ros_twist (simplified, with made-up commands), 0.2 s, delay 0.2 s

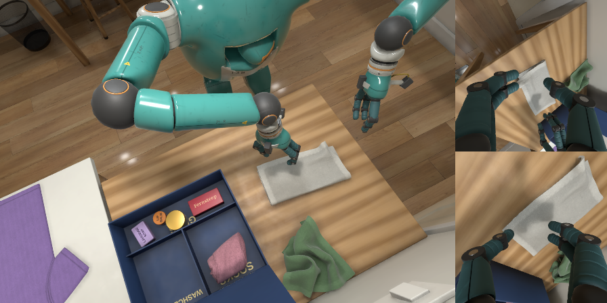R 466 -44 91, 15 15 -98, 61 76 21, 56, tips 0 -37 145, 12 36 147, -12 36 146. L 476 200 144, 39 -19 -90, 81 -39 43, 40, tips 0 29 145, 12 -28 146, -12 -28 147. Base. Camera 719 -216 852, -39 5 -92, 34 94 -9

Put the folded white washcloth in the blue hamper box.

right_twist: {linear: {x: 0.040, y: 0.056, z: -0.001}, angular: {x: -0.14, y: 0.14, z: 0.55}}
right_gripper: {position: 0.056}
right_thumb: {thumb_x: 0.000, thumb_y: 0.000, thumb_z: 0.000}
right_index: {index_x: 0.000, index_y: 0.000, index_z: 0.000}
right_middle: {middle_x: 0.000, middle_y: 0.000, middle_z: 0.000}
left_twist: {linear: {x: 0.056, y: 0.053, z: 0.076}, angular: {x: -0.03, y: -0.08, z: -0.12}}
left_gripper: {position: 0.040}
left_thumb: {thumb_x: 0.000, thumb_y: 0.000, thumb_z: 0.000}
left_index: {index_x: 0.000, index_y: 0.000, index_z: 0.000}
left_middle: {middle_x: 0.000, middle_y: 0.000, middle_z: 0.000}
cmd_vel: {linear: {x: 0.000, y: 0.000}, angular: {z: 0.00}}
